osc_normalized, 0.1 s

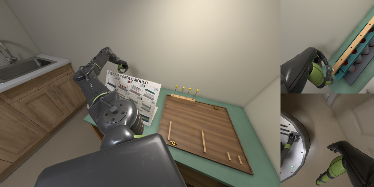R 122 -332 438, -71 23 -67, 61 -28 -74, 96, tips 15 -12 123, 21 106 124, 4 106 125, -13 107 122, -28 104 102. L 125 827 1014, 4 1 -100, -86 -50 -4, 10, tips 17 -25 108, 19 -57 108, 7 -44 65, -10 -42 58, -22 -41 53. Base. Head 73 42. Camera 44 82 1426, 22 71 -67, 96 -29 0

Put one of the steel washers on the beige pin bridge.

[0.000, 0.000, 0.000, 0.000, 0.000, 0.000, -1.00, 0.000, 0.000, 0.000, 0.000, 0.000, 0.000, 0.000, 0.000, 0.000, 0.000, 0.000, 0.000, 0.000, 0.000, 0.000, -0.002, 0.001, -0.017, 0.000, 0.000, 0.000, 1.00, 0.000, 0.000, 0.000, 0.000, 0.000, 0.000, 0.000, 0.000, 0.000, 0.000, 0.000, 0.000, 0.000, 0.000, 0.000, 0.000, 0.000, 0.000, 0.000, 0.000]
